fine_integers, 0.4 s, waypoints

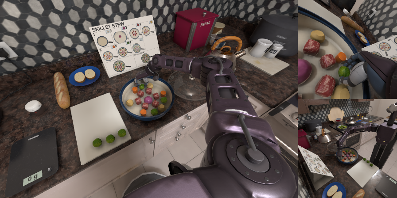R 576 -252 30, 0 0 -100, 65 76 0, 27, tips 13 19 104, 20 59 105, 5 58 105, -8 35 49, -18 35 44. Base. Camera 117 -40 544, 54 -30 -79, -50 -87 0
57631,-25213,2963,10820,29493,-50,2702,1258,1908,10424,2036,5905,10542,525,5836,10506,-829,3538,4882,-1779,3454,4422,0,0,0

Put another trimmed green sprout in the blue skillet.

57643,-25227,2934,10824,29497,-56,3709,1253,1510,10434,2040,6392,10555,526,6310,10519,-831,3595,4772,-1830,3436,4362,-1,0,-1
